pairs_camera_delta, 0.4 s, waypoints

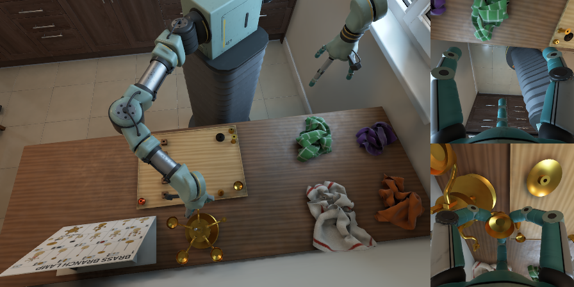R -74 233 830, 0 45 89, 44 -80 40, 34, tips 0 -29 132, 20 10 132, -20 11 132. L 414 -269 774, 2 39 92, -75 61 -24, 142, tips 0 82 147, 71 -41 147, -71 -41 147. Base. Camera 1010, -2 -39 -92

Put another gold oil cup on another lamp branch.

R: position x=-14 y=+2 z=-1 grip=-15 thumb thumb_x=+0 thumb_y=+2 thumb_z=-1 index index_x=-2 index_y=-1 index_z=-1 middle middle_x=+3 middle_y=-2 middle_z=-2 | L: position x=+0 y=+0 z=+0 rotation rx=-0.1 ry=+0.0 rz=+0.0 | base forward=+0 left=+0 turn_left=+0.0
